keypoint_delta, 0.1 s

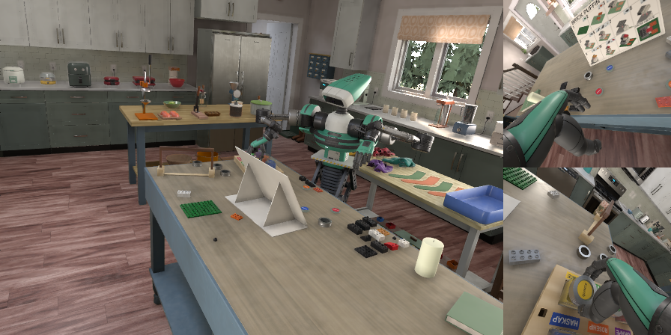R 79 673 1991, 0 100 0, -99 0 -13, 49, tips 8 15 124, 25 79 125, 6 79 125, -10 43 56, -22 42 51. L 594 576 1716, 0 100 1, 54 -1 84, 65, tips 15 -7 124, 24 -86 126, 6 -87 125, -10 -41 66, -21 -39 60. Base. Camera 770, 3 34 94, 100 -8 0

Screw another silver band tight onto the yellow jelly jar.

R501499499487501500514501502t504509499i499495499m500495499r500500499l500500500 L501500500502500503497500496t500500499i500500500m500500500l500500499 B500500500
